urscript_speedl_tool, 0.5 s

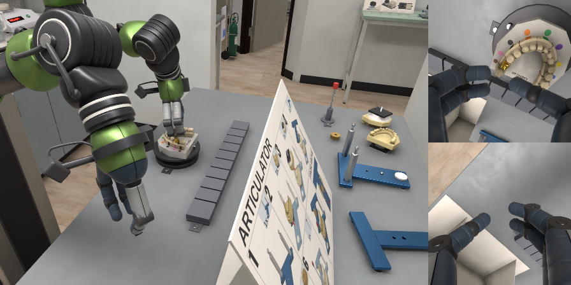R -113 336 321, 0 100 0, -62 0 78, 22, tips 0 -20 145, 12 19 147, -12 19 147. L -77 409 666, 15 96 -25, 4 25 97, 20, tips 0 19 129, 12 -18 130, -12 -18 130. Base. Camera 500, 1 54 84, 100 -2 0

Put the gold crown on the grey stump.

speedl(in_tool([0.000, 0.000, 0.000, 0.00, 0.00, 0.00]), a=5) # right
rq_move(210) # right
set_thumb([0.000, 0.000, 0.000]) # right
set_index([0.000, 0.000, 0.000]) # right
set_middle([0.000, 0.000, 0.000]) # right
speedl(in_tool([-0.006, 0.063, -0.127, 0.09, 0.15, 0.53]), a=5) # left
rq_move(174) # left
set_thumb([0.000, 0.005, 0.000]) # left
set_index([0.000, -0.005, 0.000]) # left
set_middle([0.000, -0.005, 0.000]) # left
set_base([0.000, 0.000, 0.000])
